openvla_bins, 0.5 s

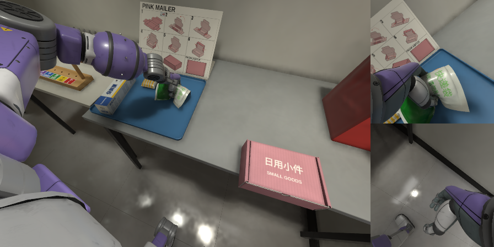R 221 715 494, -56 28 78, 74 59 32, 45, tips 15 17 124, 21 77 125, 4 77 125, -13 77 122. L -51 -143 691, -1 59 81, -42 73 -54, 25, tips 13 -30 122, 20 -57 121, 4 -83 124, -13 -80 122. Base. Head 32 54. Camera 1255, 0 -58 -81

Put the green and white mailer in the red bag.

128 128 128 128 128 128 120 128 128 128 128 128 128 128 128 128 128 128 128 128 125 124 128 128 128 53 126 140 132 128 129 131 128 132 128 128 140 128 128 128 128 128 128
